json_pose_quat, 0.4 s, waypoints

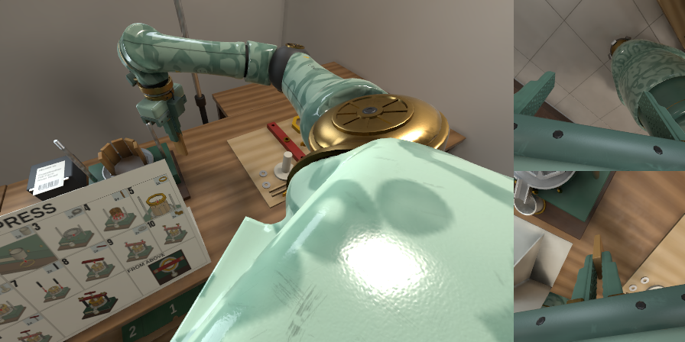R 478 -353 1034, 0 0 -100, 13 -99 0, 9. L 154 336 782, -1 0 -100, 0 -100 0, 110. Base. Head -63 51. Camera 88 -68 1408, 29 -57 -77, -89 -46 0
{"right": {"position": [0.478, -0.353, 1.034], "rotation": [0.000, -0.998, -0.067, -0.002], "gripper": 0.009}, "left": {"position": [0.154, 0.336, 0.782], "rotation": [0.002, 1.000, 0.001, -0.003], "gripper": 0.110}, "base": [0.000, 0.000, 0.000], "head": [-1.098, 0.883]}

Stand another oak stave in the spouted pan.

{"right": {"position": [0.488, -0.344, 1.046], "rotation": [0.000, -0.997, -0.082, -0.001], "gripper": 0.000}, "left": {"position": [0.154, 0.336, 0.781]}}
